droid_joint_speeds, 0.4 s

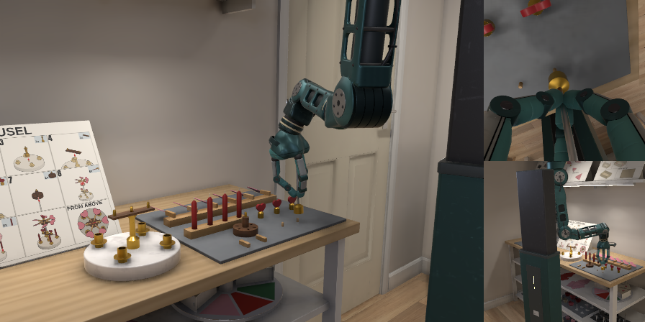R joints 41 -2 100 25 -88 113, 315 -182 889, -20 -10 -98, -87 -44 22, 2, tips 0 -10 152, 6 3 152, -9 5 152. Torso joints 832. Base. Camera -190 739 1162, 59 -79 -18, -80 -60 0

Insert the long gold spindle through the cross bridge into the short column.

[0.00, 0.00, 0.03, 0.00, -0.03, 0.01, 1.00, 0.000, 0.009, -0.005, -0.006, -0.003, -0.003, 0.006, -0.005, -0.004, 0.000, 0.000, 0.000, 0.000]
